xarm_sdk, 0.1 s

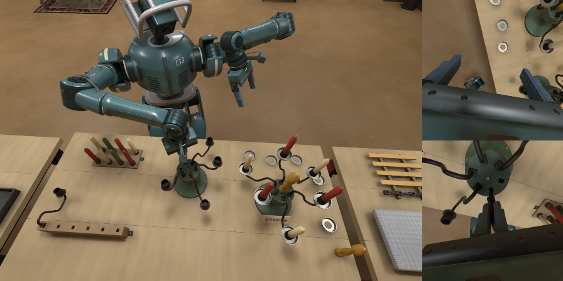R 463 -10 202, -9 -1 -100, 19 -98 -1, 8. L 328 287 311, 30 30 -91, 72 -69 1, 110. Base. Camera 851 -12 846, -54 16 -83, 27 96 1
right.set_servo_cartesian([463.4, -10.0, 202.4, -179.4, 5.0, 11.2])
right.set_gripper_position(59)
left.set_servo_cartesian([328.0, 286.7, 310.6, 179.4, -24.9, 46.5])
left.set_gripper_position(850)
base.move(0.0, 0.0, 0.0)

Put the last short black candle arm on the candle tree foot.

right.set_servo_cartesian([463.9, -9.2, 196.9, -179.4, 5.1, 11.3])
right.set_gripper_position(0)
left.set_servo_cartesian([327.9, 286.7, 310.7, 179.4, -24.9, 46.5])
